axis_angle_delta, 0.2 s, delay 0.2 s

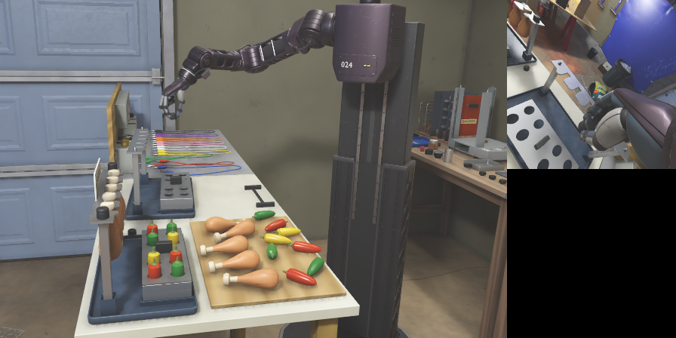R 327 -531 280, 0 1 -100, 84 -55 -1, 13, tips 12 27 104, 20 53 105, 4 53 105, -8 36 47, -18 35 43. Base. Camera 1515 524 535, -82 -51 -27, -54 84 2

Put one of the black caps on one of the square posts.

position: -2.4 -12.6 -0.5; rotation: -0.03 -0.03 -1.00 14.1; gripper: 0.0; thumb: 0.3 2.7 -1.2; index: -0.3 -1.5 -0.5; middle: 0.0 -1.2 -0.6; ring: 0.0 0.0 0.0; little: 0.0 0.0 0.0
base: 0.0 0.0 0.0
